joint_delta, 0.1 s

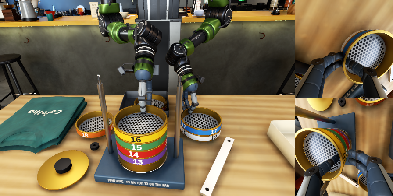R joints -36 -2 99 -37 -54 -133, 505 -2 165, 26 0 -97, -97 0 -26, 20, tips 0 -19 145, 12 18 147, -12 18 146. L joints -38 -25 101 -54 -66 -90, 337 159 53, 18 11 -98, 82 53 21, 0, tips 0 6 144, 12 -8 145, -12 -8 145. Torso joints 791. Base. Camera 1022 82 485, -87 -12 -48, -12 99 -3

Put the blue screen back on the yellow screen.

R500500508503493494499t500500500i500500500m500500500 L498500501498499502500t500470479i500525486m500525486 B500500500
